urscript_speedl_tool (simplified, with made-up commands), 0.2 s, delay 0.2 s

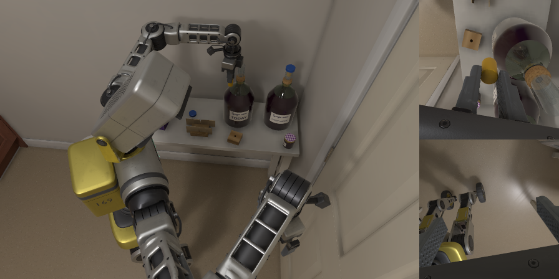R 140 709 241, 0 100 0, 37 0 -93, 110. L 72 866 942, 0 100 0, 35 0 94, 20. Camera 1221, -2 81 58, 100 2 0

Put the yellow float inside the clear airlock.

right: speedl(in_tool([0.000, 0.000, 0.000, 0.00, 0.00, 0.00]), a=5)
right: rq_move(0)
left: speedl(in_tool([-0.035, 0.162, -0.102, -0.01, 0.00, -0.06]), a=5)
left: rq_move(214)
